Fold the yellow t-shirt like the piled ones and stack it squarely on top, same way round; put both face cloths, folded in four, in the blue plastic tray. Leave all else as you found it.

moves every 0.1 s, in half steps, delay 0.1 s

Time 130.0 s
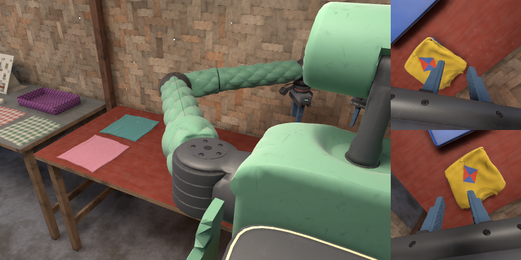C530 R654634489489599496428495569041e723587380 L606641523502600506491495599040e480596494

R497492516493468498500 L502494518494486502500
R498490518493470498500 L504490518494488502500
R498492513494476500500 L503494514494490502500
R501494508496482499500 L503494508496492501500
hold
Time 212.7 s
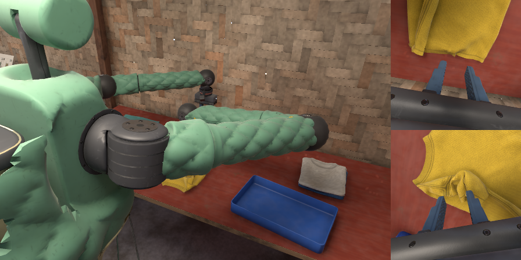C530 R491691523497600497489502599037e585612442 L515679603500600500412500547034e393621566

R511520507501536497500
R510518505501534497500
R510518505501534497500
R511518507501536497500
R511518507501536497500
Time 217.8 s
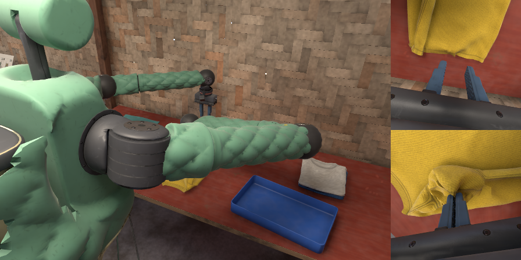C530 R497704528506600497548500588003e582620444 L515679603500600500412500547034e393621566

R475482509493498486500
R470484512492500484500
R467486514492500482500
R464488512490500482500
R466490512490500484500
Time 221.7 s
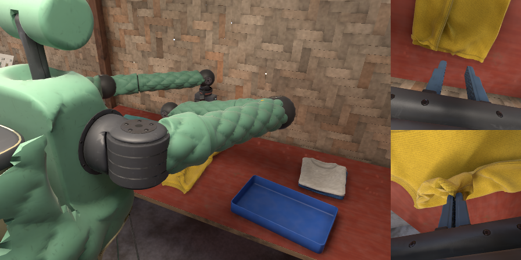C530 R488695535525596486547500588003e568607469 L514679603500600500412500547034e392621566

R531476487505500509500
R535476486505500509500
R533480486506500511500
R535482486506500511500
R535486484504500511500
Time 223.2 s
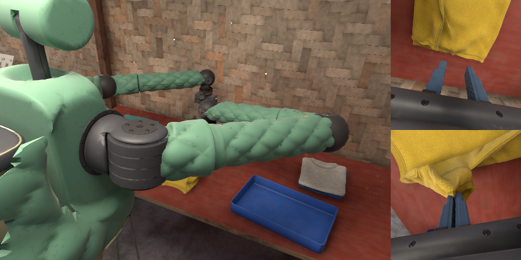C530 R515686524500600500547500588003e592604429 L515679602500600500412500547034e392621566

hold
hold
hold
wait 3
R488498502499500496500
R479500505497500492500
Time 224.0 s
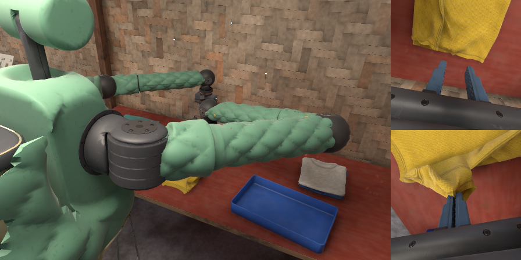C530 R515686524500600499547501588003e592604428 L515679602500600500412500547034e393621566

R470502510495500487500
R467506514493500486500
R465506514493500486500
R466508512492500484500
R466508512492500484500
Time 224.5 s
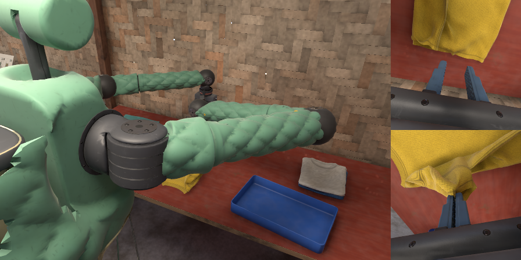C530 R508688527510599495547500588003e587604440 L514679603500600500412500547034e393621566

R466510512493500486500
R466512512493500486500
R466514512493500486500
R469514513494500487500
R468518511494500487500
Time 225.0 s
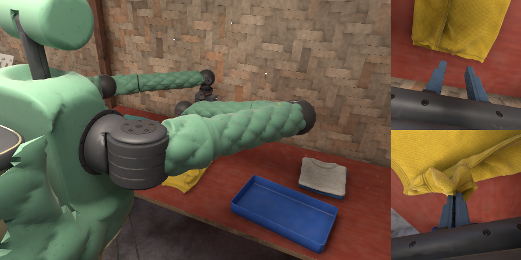C530 R500692530523597488548500588003e578605456 L515679603500600500412500547034e393621566

R468520511494500487500
R470522510495500487500
R472522510495500487500
R473522507494500487500
R475524509494500489500
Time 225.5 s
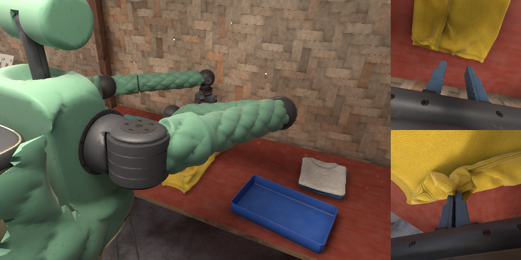C530 R492698534534592482548499588003e567608469 L514679603500600500412500547034e393621566

R475526509495500491500
R477528508497500492500
R479530505498500494500
R480532505498500494500e464518530
R482532504496500495500e465520527
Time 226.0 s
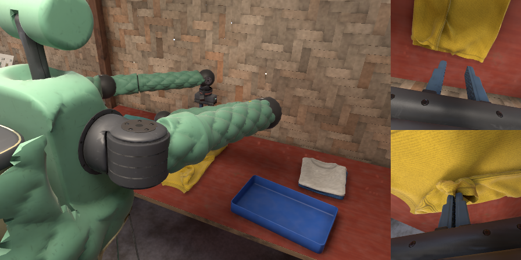C530 R486706536541589478548499588003e558612477 L514679603500600500412500547034e393621566

R487524505496500495500e471522521
R492518501
R496508499
hold
hold
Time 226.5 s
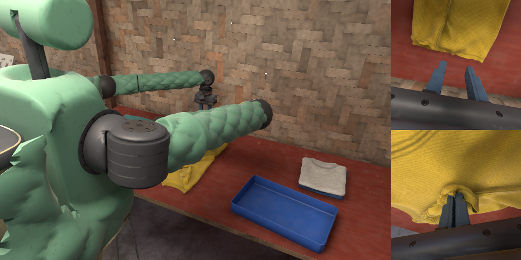C530 R483712537544587476548500588003e553616481 L514679603500600500412500547034e393621566

hold
hold
hold
R502498499
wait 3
R499496498499500498532
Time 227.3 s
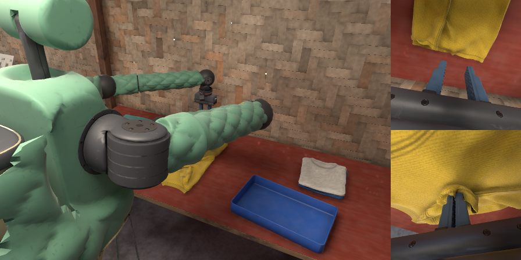C530 R484712537544587476548500588003e553615481 L514679603500600500412500547034e393621566

hold
R497496499
hold
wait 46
R499496498
R499494498
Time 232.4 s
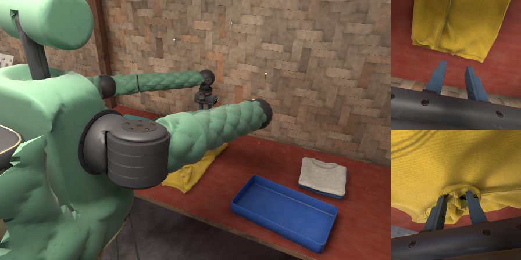C530 R483712537545586476548500588035e553615482 L514679603500600500412500547034e393621566

R497492499
R494488500
R490482501
R489478504
R487474505
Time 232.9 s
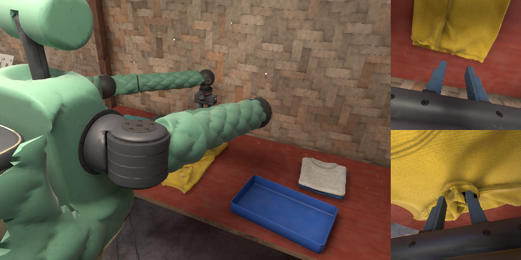C530 R482709538545586476548500588035e552614482 L514679603500600500412500547034e393621566

R485468505
R489472504
R494484502
R497494499
hold
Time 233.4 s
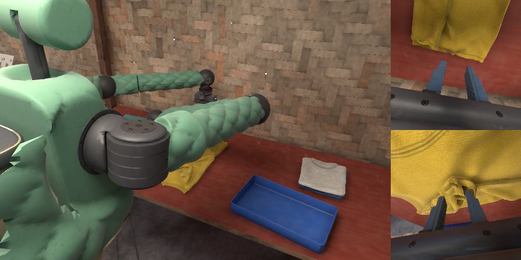C530 R479704539545586476548500588035e551612484 L514679603500600500412500547034e393621566

hold
R494488500499492504500 L494498502
R487478500499486509500 L489498506
R480468503498480513500 L482498510
R475464502496474518500 L481500511
R473462503495472521500 L481500513500502500500
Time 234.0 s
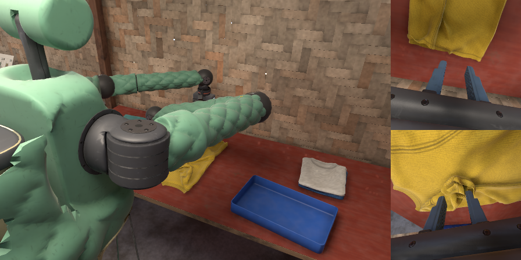C530 R476699540541589480537504593035e552610484 L512680605500600500412500547034e391621566

R476464504496472518500 L483500512
R474466505496470518500 L483500512
R473470503496470518500 L484502510
R475474502496470514500 L486500507
R475476500498468511500 L486500507
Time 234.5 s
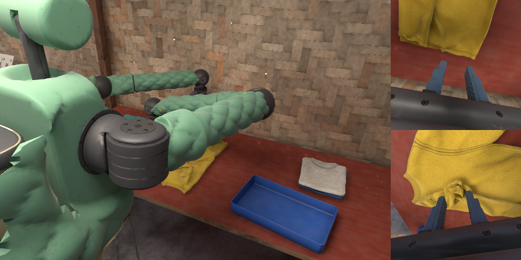C530 R470691542530594485510512599035e554606482 L507681608500600500412500548034e387622567

R475476500499468511500 L487500506e509500497
R475476502499468511500 L487502505
R477476502499468511500 L489500506
R477476500499466511500 L487502506
R477478502499466511500 L487500506
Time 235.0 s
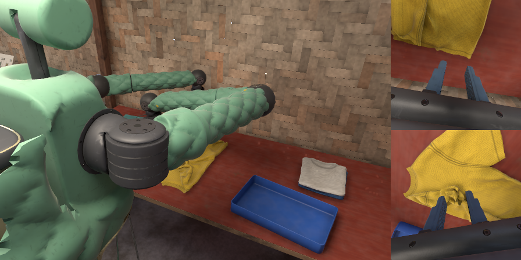C530 R463686543524597492479513597035e554603483 L504682611500600500412500548034e384621567

R475478502499466511500 L487502505
R475480500499468511500 L491502503
R476480498499468511500 L491502505
R476480498499468509500 L491500503
R477482500499468509500 L491500503
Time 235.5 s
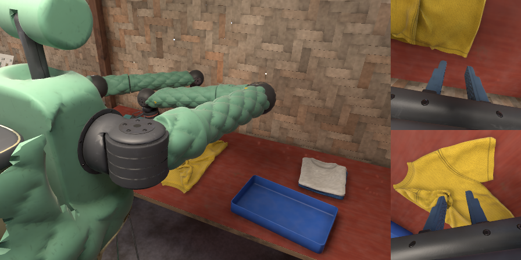C530 R457681543516599498449510586035e554601483 L501683613500600500412500548034e382622567

R476484498499468511500 L492502503
R478486497499466511500 L494502502
R478488497499466511500 L494502502
R476490498499468511500 L494502500
R475490496499468511500 L496502499
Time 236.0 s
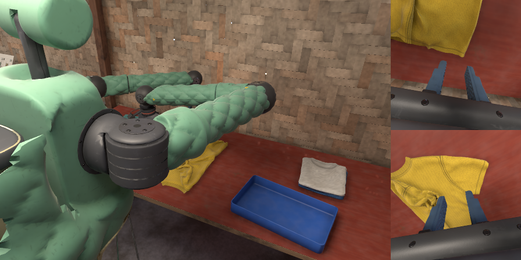C530 R450678544507600501425505566035e554600483 L499685614500600500412500548034e381623568

R477492495499468509500 L497502499
R482494496499474509500
R488496496500482506500 L499500498
hold
hold
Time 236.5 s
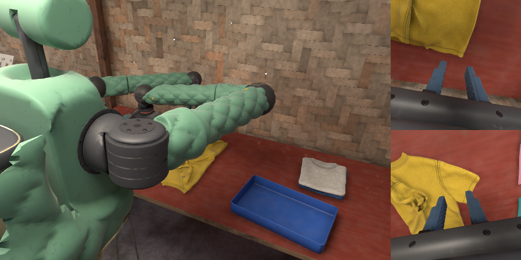C530 R446677543500600501412500548035e554601483 L498686615500600500412500548034e380623568

R499498498500500500500
hold
hold
hold
hold
R502496495 L501496496
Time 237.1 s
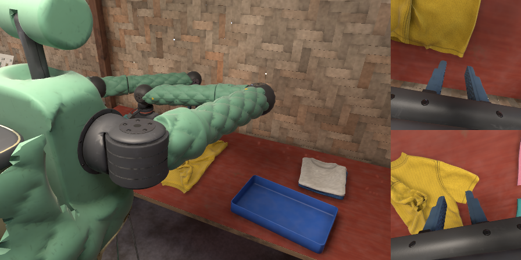C530 R445677543500600501412500548035e554601483 L498686615500600500412500548034e380623568

hold
hold
hold
R514502493500502500466 L501498497
R530508488500506500500
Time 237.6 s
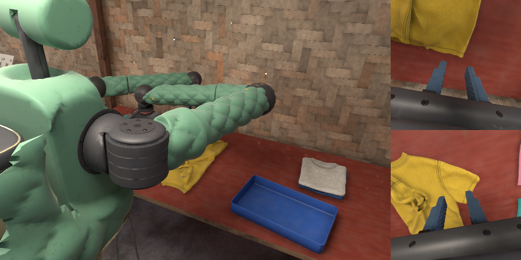C530 R446677543500600501412500548035e554601483 L498686614500600500412500548034e380623568

R546514480500510500500
R555518477498512501500
R557522476498514501500
R558526478500514500500
R557526480500512500500
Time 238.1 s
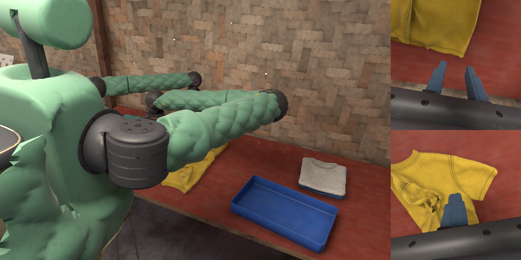C530 R459682538500600500417500556000e563604474 L499686614500600500412500548034e380623567

R555528483500512500500e533514461
R552528484500514500500
R552530484500514500500
R552530486500514500500
R550532487500514500500
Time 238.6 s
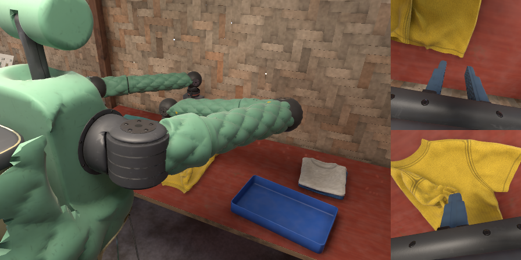C530 R473690535500600500425500566000e572607463 L499686614500600500412500548034e380623568

R556536489500516500500
R558538490500516500500
R555540494499518498500
R547542494499516498500
R530548496500514500500
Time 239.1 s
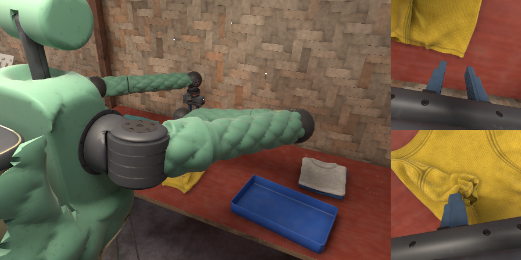C530 R488701532500600499435500576000e579612453 L499686614500600500412500548034e380623568

R514550497500510500500
R501544497
R497532499
R497514499502500499500
R497504499
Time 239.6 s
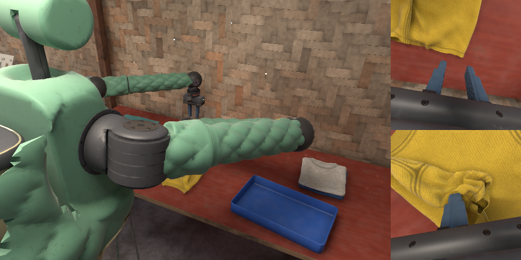C530 R491712532500600499440500580000e579618451 L499686614500600500412500548034e380623568

R499498498
hold
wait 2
R496498499
hold
hold
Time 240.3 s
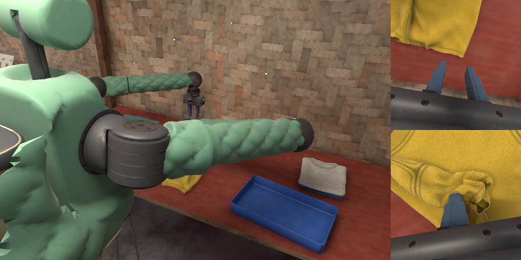C530 R491713532500600500440500580000e579619450 L499686614500600500412500548034e380623568

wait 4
Re494500508
R497500499
R497504499
R499506498
R499506498
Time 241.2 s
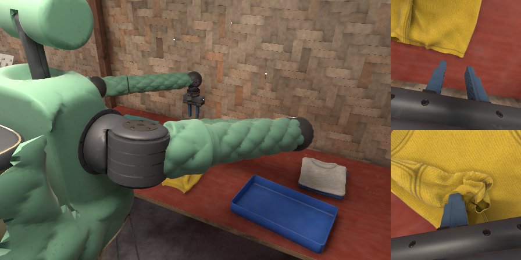C530 R490713532500600500440500580000e578618451 L499686614500600500412500548034e380623567

R499506498500502500500
R499504498
R500504500
R498504501
R497502499
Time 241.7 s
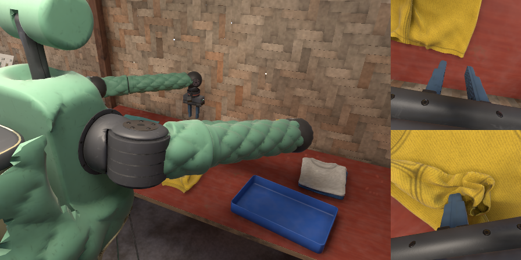C530 R491715532500600500441500580000e578619451 L499686614500600500412500548034e380623567

hold
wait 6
R495496504502500499514
R492496507502500499521
R491498510
R491498510500500500531
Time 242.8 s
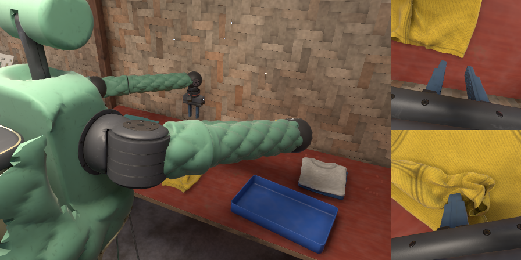C530 R490715533500600500441500580000e578620452 L499686614500600500412500548034e380623567

R491498510
R492498507500500500511
R492498507
R490498508500500500510
R491498510
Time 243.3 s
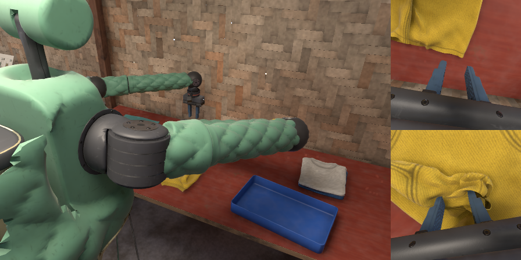C530 R488715536500600500441500580042e576620454 L499686614500600500412500548034e380623568

R491498510500500500511
R493498509
R492498507500500500511
R492498507
R490498508500500500510
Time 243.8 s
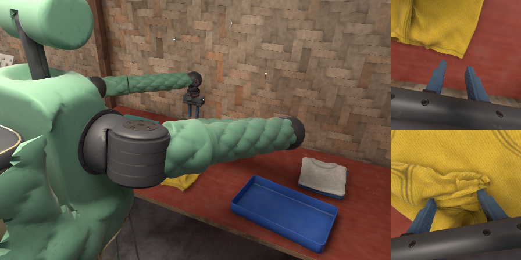C530 R486715539500600500441500580073e574621457 L499686614500600500412500548034e380623567

R490498508
R492498507
R496496506
hold
hold
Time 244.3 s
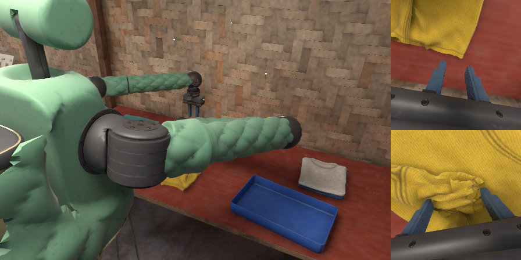C530 R484715541500600500441500580083e572621459 L499686614500600500412500548034e380623567

hold
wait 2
R499498496
hold
R501498497
hold
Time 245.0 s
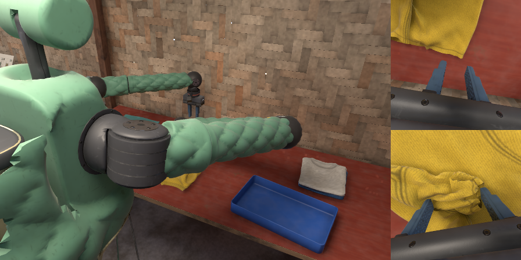C530 R484715541500600500441500580083e572621459 L499686614500600500412500548034e380623568

R499498498
hold
R497494499
R497478499
R497458499501498497490
R496438501501496497490
R488430502500494500460
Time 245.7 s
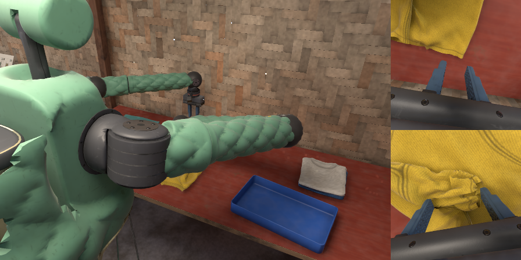C530 R484711541500600500440500580083e573619459 L499686614500600500412500548034e380623568

R473428507500488500467
R456434513500484500500
R439438519500480500500
R429446522500480500490
R423458522500478500500e451484559
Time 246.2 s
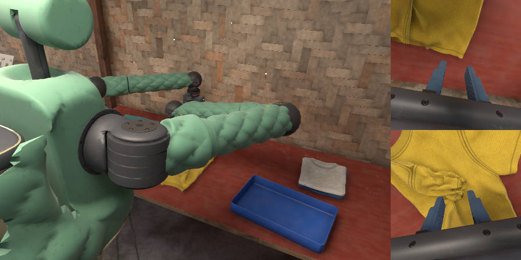C530 R476694544500600501431500573041e570610465 L499686614500600500412500548034e380623568

R424466520500480500500
R426474517500480500500 L499496496
R425478515500480500500
R421482517500478500500
R422486514500480500500
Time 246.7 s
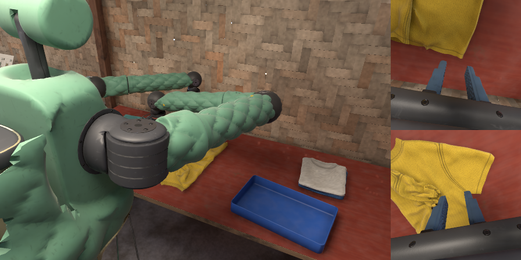C530 R456686549500600500419500558031e557606479 L498686614500600500412500548034e380623568

R436490511500484500500
R456494507500488500500
R477496502
hold
hold
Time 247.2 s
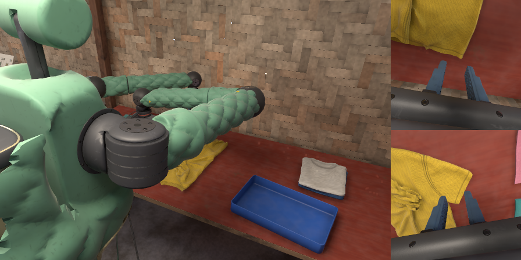C530 R442685553501600500412501547031e547606488 L498686614500600500412500548034e380623568

hold
hold
hold
R497510499500500500503 L499510498500500500492
R496526501500502500500 L499524498500502500500
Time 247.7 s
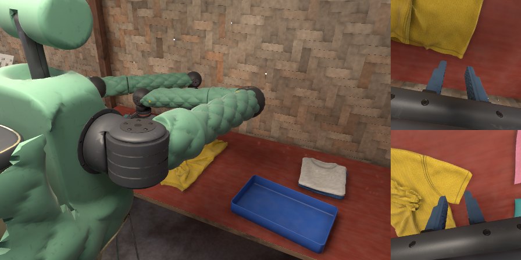C530 R441685553501600500412501547031e547606488 L498686614500600500412500548034e380623568

R495542504 L500540500
R496550506501502502495 L501546502500502500500
R493556505501504502500 L500552500
R493556505 L502554499502504499500
R493556505502502499500 L500554500
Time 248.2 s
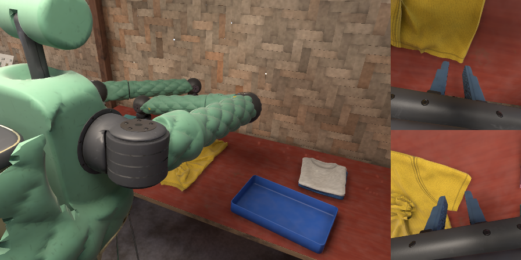C530 R440696554500600500413500549029e544613489 L498697615500600499413500549026e381629566

R494554506502502499500 L498552501e531524487
R491554505500504500500 L500552500500502500500
R493554505 L501548502500504500500
R495542504 L500540500
R497528503503502501500 L500526500
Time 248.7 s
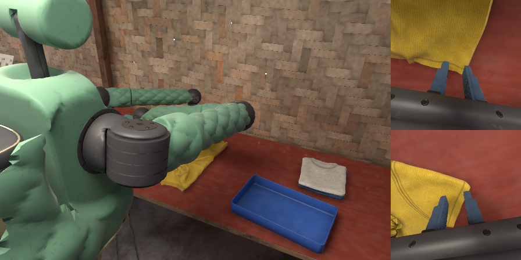C530 R438712556500600499414501552029e539622490 L498712616500600499414500552026e384635563

R498512501 L501512496
hold
hold
hold
hold
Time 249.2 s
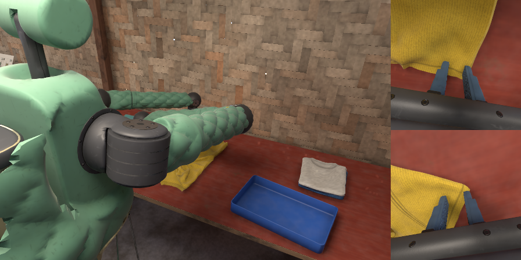C530 R438716557500600500415500552029e538624490 L498716616500600500415500552026e385637563

R501500497 L501500497
R501502497 L501502497
R501502497 L499504498
R499502496 L499502498
R499502496 L499502498
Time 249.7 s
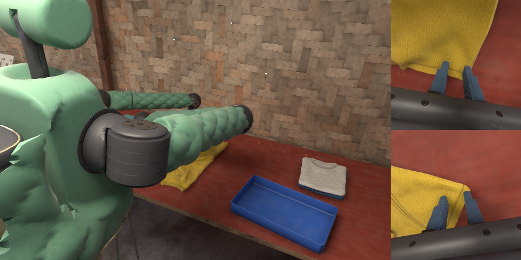C530 R438716557500600500415500552029e538625490 L498717616500600500415500552026e385637562

R501504497 L499504498
R501504497
L499502498
hold
hold
L499504498
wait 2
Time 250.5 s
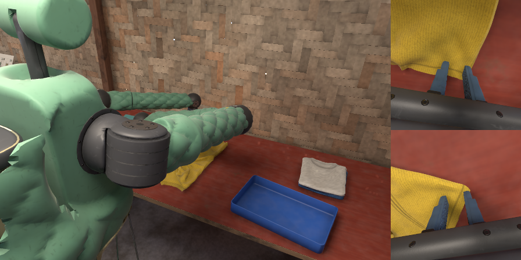C530 R438717557500600500415500552029e538625490 L498717616500600500415500552026e385637562

R503504497500500500490 L501502497500500500494
R503504497500500500490 L502502495500500500490
R505504496500500500490 L504504494500500500490
R506504494500500500491 L504502494500500500490
R506504494 L502502495500500500493
R504504494500500500495 L504504494500500500493
